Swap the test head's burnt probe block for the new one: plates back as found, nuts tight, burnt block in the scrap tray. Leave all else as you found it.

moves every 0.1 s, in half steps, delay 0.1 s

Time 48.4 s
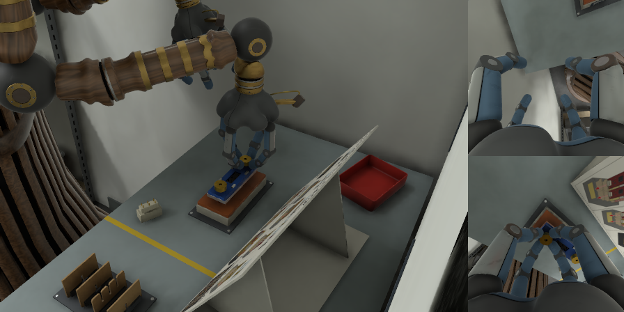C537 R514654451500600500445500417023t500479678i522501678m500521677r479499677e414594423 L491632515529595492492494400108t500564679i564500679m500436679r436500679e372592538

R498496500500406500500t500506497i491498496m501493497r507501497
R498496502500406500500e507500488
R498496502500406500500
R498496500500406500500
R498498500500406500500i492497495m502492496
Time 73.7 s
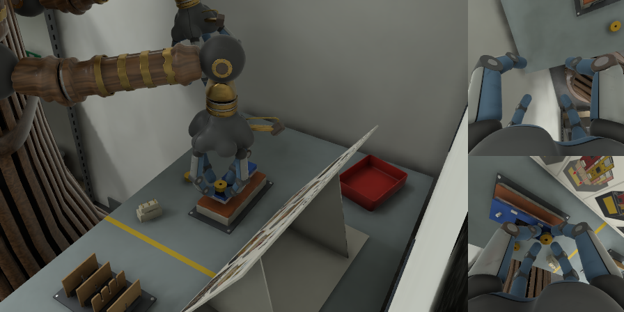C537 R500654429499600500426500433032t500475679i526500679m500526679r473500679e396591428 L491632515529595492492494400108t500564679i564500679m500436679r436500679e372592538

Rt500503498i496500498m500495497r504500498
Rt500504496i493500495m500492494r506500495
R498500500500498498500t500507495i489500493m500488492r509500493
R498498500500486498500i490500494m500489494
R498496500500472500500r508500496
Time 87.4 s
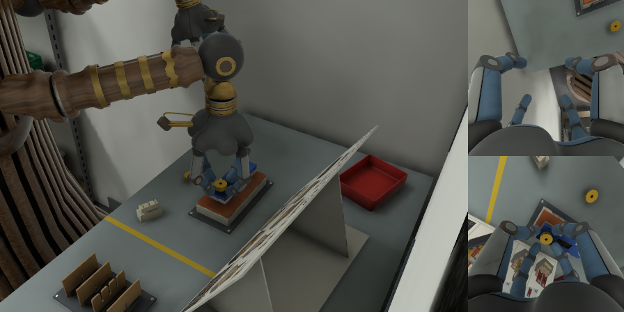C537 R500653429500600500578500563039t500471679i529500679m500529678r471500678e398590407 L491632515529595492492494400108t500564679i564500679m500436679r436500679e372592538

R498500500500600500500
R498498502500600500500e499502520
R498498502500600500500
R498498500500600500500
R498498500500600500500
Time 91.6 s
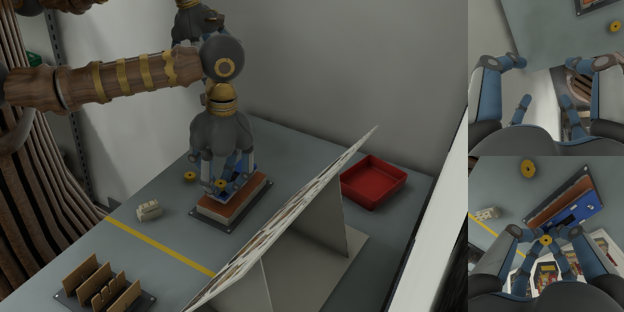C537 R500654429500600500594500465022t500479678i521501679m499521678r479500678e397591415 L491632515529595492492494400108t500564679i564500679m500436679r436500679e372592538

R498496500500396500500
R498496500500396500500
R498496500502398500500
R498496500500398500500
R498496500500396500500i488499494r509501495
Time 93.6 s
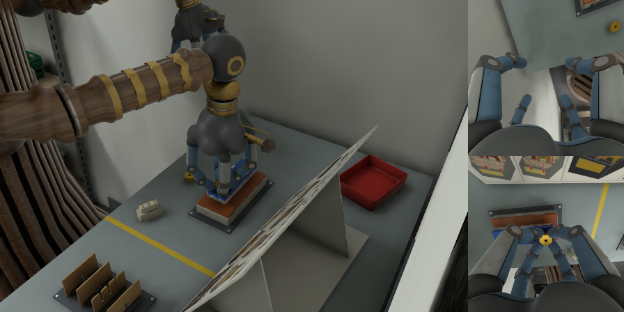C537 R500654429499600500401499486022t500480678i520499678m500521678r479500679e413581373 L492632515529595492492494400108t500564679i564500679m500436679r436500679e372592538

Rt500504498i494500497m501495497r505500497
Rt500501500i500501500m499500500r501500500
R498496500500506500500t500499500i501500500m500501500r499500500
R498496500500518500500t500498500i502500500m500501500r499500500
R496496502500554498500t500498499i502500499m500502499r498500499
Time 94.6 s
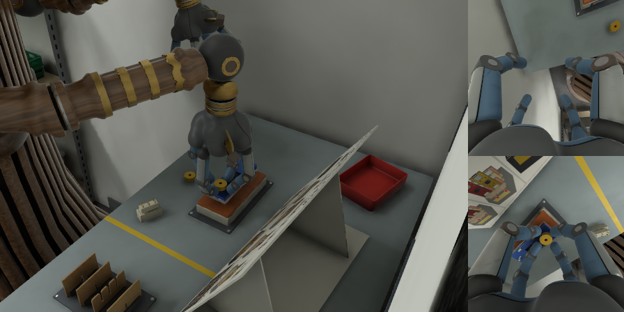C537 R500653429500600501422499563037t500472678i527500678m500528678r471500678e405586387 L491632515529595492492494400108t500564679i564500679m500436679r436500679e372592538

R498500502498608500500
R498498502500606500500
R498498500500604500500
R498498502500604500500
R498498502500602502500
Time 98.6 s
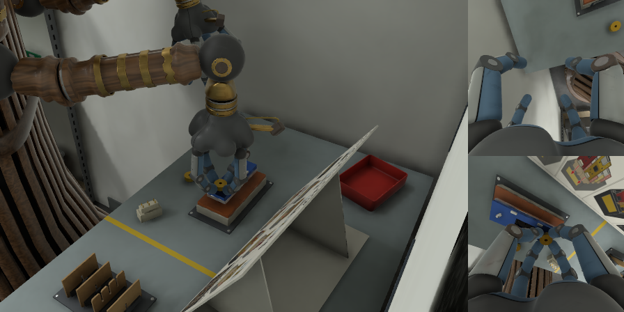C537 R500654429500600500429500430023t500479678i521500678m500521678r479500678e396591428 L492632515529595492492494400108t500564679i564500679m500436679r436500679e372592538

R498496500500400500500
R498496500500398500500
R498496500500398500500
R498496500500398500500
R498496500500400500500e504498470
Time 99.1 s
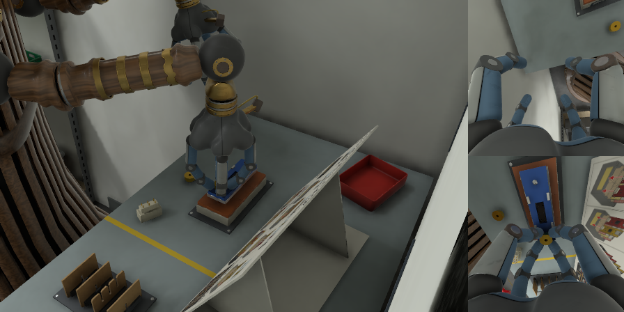C537 R500654429500600500515500401023t500479678i521500678m500521678r479500678e396591422 L491632515529595492492494400108t500564679i564500679m500436679r436500679e372592538

R498496500502400500500
R498496500502398500500r509499496
R498496500500398500500
R498496500500398500500
R498496500500400500500
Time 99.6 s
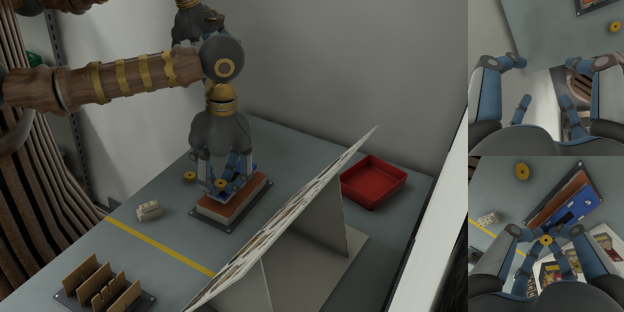C537 R500654429500600500594500465023t500479678i522500678m500521678r479500678e397591413 L491632515529595492492494400108t500564679i564500679m500436679r436500679e372592538

R498496500500400500500
R498496500500398500500
R498496500500398498500
R498496500500398498500
R498496500500398500500e510496464
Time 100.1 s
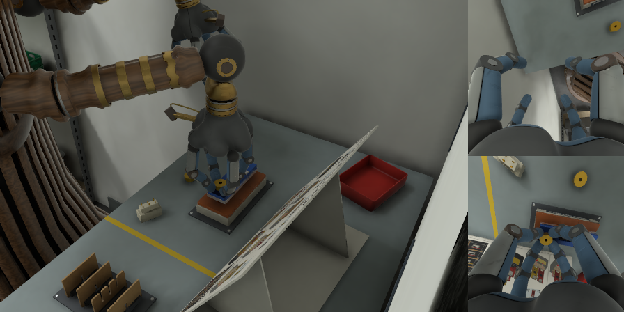C537 R500654429500600500587500549023t500479678i522500678m500521678r479500678e398590408 L492632515529595492492494400108t500564679i564500679m500436679r436500679e372592538

R498496500500396500500
R498496500500394500500
R498496500500394500500
R498496500500394498500
R498496500500394498500
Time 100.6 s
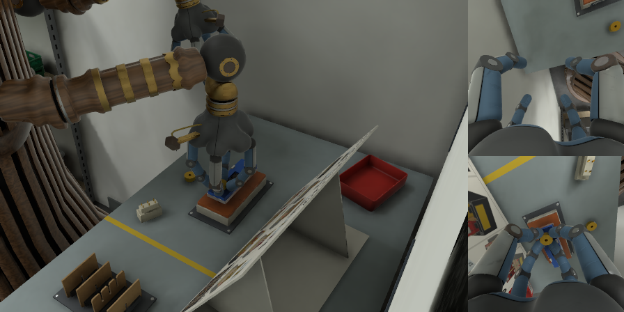C537 R500654429499600500506500600023t500479678i522500678m500521678r479500678e401589398 L492632515529595492492494400108t500564679i564500679m500436679r436500679e372592538

R498496500500394500500i490499495r508499496e519488447
R498496500500394500500
R498496500500394500500
R498496500500394498500
R496496500502394498500
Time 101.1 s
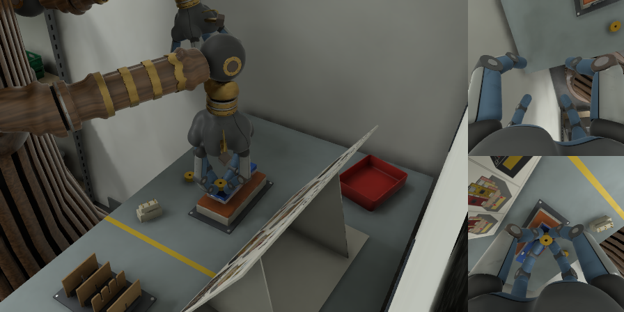C537 R500653429499600500418500557023t500479678i521499678m500521678r479500678e407585384 L492632515529595492492494400108t500564679i564500679m500436679r436500679e372592538

R496498500500396500500
R498496500500426500500
R498494500500468500500
R498490500
R498486502
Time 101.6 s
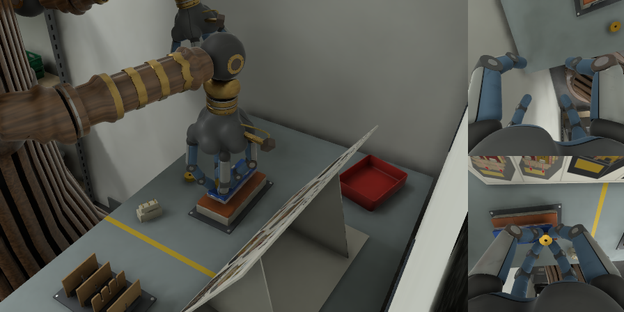C537 R500653429500600500401500486022t500479678i521499678m500521678r479500678e415579370 L492632515529595492492494400108t500564679i564500679m500436679r436500679e372592538

R498484502
R496484500
R498490500
R498494502i491501495m499492496r509498495
hold
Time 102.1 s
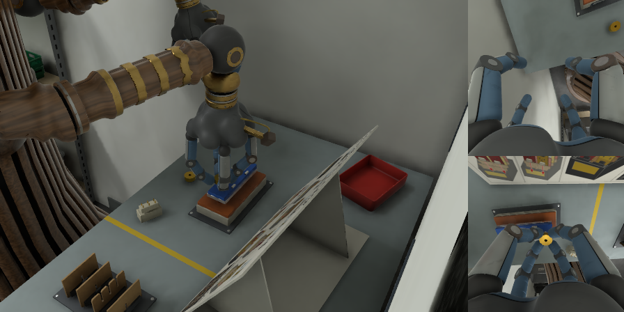C537 R500650428500600500401500487022t500479678i521499678m500521678r479500678e414579370 L492632515529595492492494400108t500564679i564500679m500436679r436500679e372592538

hold
hold
hold
R492484492500510500500
R485470479500520500500
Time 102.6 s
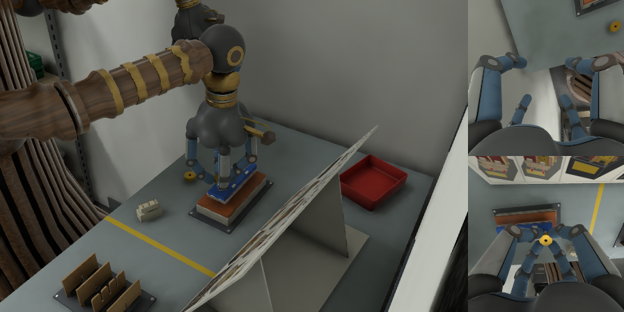C537 R500649428500600500401500488022t500479678i521499677m500521678r479500678e415579370 L492632515529595492492494400108t500564679i564500679m500436679r436500679e372592538

R472474461500526500500
R461484444500532500500
R455492434500536500500
R453500432500536500500
R457516438500536500500
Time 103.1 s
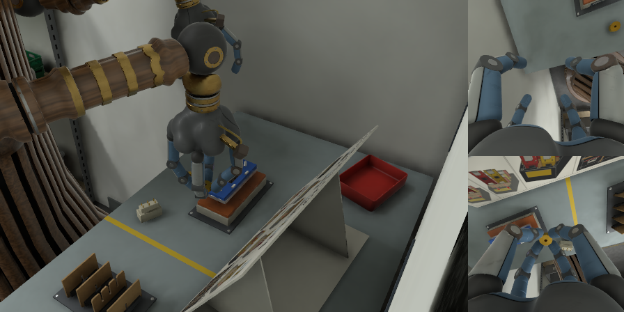C537 R491644414500600500401500517022t500479678i521499677m500521678r479500678e402575365 L491632514529595492492494400108t500564679i564500679m500436679r436500679e372592538

R465532446500534502500
R474552463500534502500
R485566479500534500500
R492574492498534500500m498492496
R496570498498532500500
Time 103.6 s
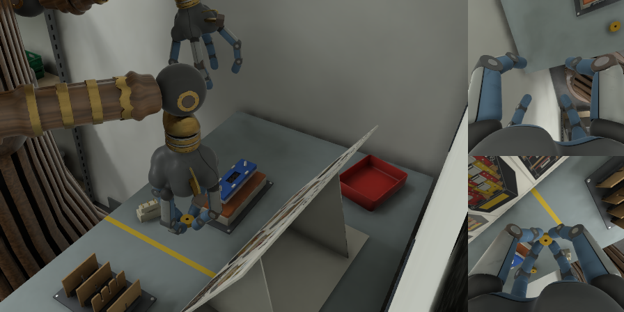C537 R484658403500600501412499548022t500479678i521499677m500521678r479500678e388572367 L491632515529595492492494400108t500564679i564500679m500436679r436500679e372592538

R498554502500522500500
R498536502500512498500
R498524502498506498500
R498516500
R498508500500500500500
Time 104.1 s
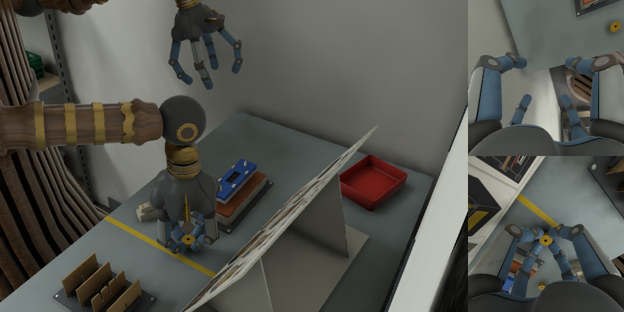C537 R484670403500600500421500561022t500479678i520500677m499521678r479500678e387576373 L492632515529595492492494400108t500564679i564500679m500436679r436500679e372592538

hold
hold
Lt500478500i523500500m500515501r477500500
hold
Li519500500m500515501r481500500
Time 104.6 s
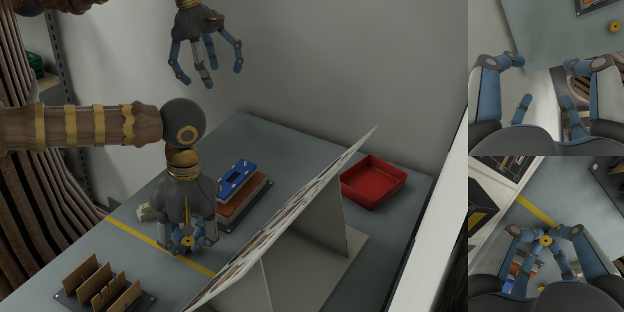C537 R484671403500600500421500561022t500479678i520500677m499521678r479500678e388576374 L491632515529595492492494400090t500553680i575500680m500443679r425500680e372592538

Lm500512499
Lm500508499
hold
hold
hold
Ri492499496m499492496
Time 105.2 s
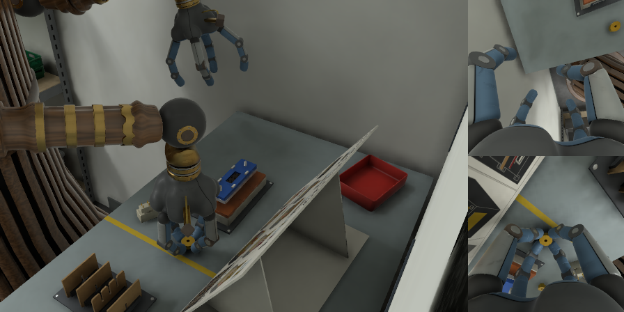C537 R484671403500600500421500561022t500479678i520500677m499521678r479500678e388576374 L491632515529595492492494400065t500542679i587500679m500458679r413500679e372592538

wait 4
L500500502
hold
hold
hold
Rt500503498i496500498m500496498r505500498
Rt500501500i499500500m500499500r501500500
R498500502t500499500i501500500m500501500r499500500
Rt500498500i501500500m500502500r498500500
Rt500498500i502500500m500502500r498500500
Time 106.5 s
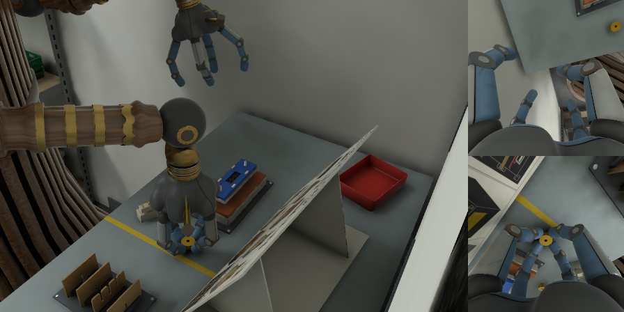C537 R484671403500600500421500561024t500478678i522499678m500522678r478500678e388576374 L492632515529595492492494400065t500542679i587500679m500458679r413500679e372592538

Rt500497500i503500500m500503500r497500500
Rt500489500i510500500m500509500r489500500
Rt500481501i515500501m500515501r481500501
Rt500480501i514501501m500514501r484500501
Rt500484501r490500501
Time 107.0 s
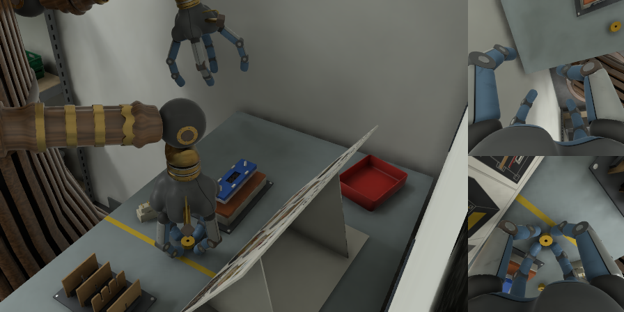C537 R484671403500600500421500561043t500468678i531499678m500530678r468500678e388576374 L492632515529595492492494400065t500542679i587500679m500458679r413500679e372592538

Rt500490501m500506501r495500501
Rt500495500i501500500m500502500r499500500
Rt500505499i495500498m500495498r505500498
Rt500510498i490500497m500490497r510500497
Rt500512498i489500496m500489496r512500496
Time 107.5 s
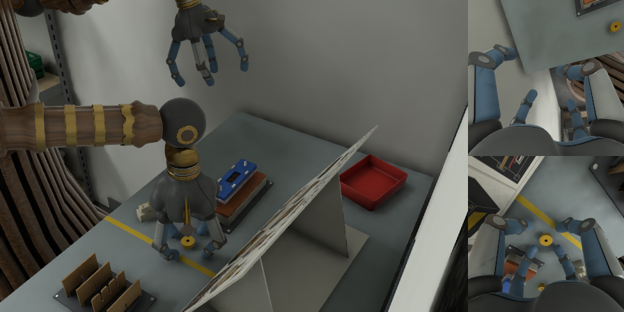C537 R484671403500600500421500561062t500455678i536500677m500537678r462500678e388576374 L492632515529595492492494400065t500542679i587500679m500458679r413500679e372592538

hold
Rt500504499i497500499
Rt500496502i511500504m500511504r490500504
R498486502 L500500492502508500500
R498464502t500496502 L505502474506522500500
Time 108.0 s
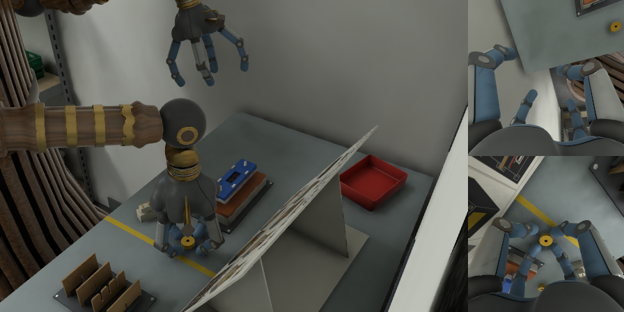C537 R484671403500600500421499561051t500463677i533500677m500533677r467500677e388576373 L492632514529595492492494401065t500542679i587500679m500458679r413500679e373592539

R498440500498500498500t500499501 L508504460510532501500
R498420498494500494500e478488491 L506506452510536499500
R495408490493500490500e471480489 L506506452506536498500
R487406477489500487500r499500500 L506504454506536496500
R482416457487500485500 L508504454504536494500
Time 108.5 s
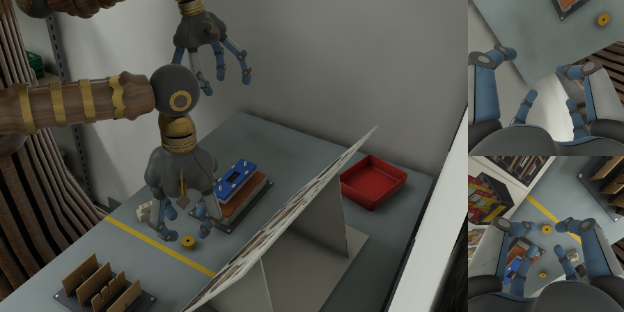C537 R484654402504600497421505561059t500460679i539500679m500539679r461500679e383572371 L494634504527596491465501406065t500542679i587500679m500458679r413500679e379593540

R479430437487500485500 L508506454504538494500
R478446425487500485500 L506506454504538494500
R476462421489500485500 L506506454504536494500
R477474433491500488500 L508504454504536492500
R482482451492500492500e460466496 L508506454506536492500
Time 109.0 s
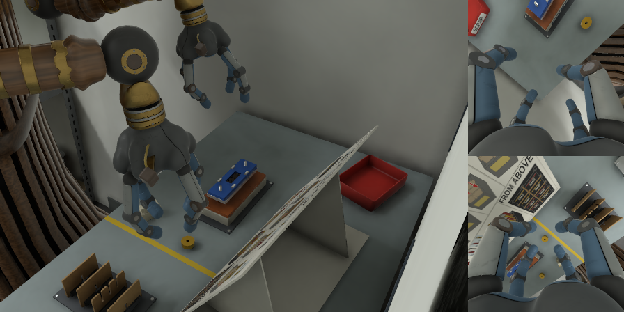C537 R479637384518597485423523559060t500460679i539500679m500539679r460500679e368559363 L497635491528595486435509425065t500542679i587500679m500458679r413500679e384594540

R489488471494500494500 L508506456506536494500
L508506454506536494500
L508504454506536494500
R500500500 L508506454506536494500
L508506454506534494500
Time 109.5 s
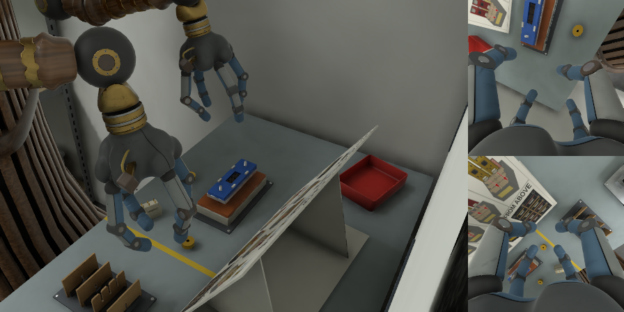C537 R477634377523596482424529558060t500460679i539500679m500539679r460500679e362553363 L499637477528594483414517453065t500542679i587500679m500458679r413500679e391594539

L508504454506536492500
L506504454506536494500
L508504454508534494500
L508506454510534497500
L508504454512536501500
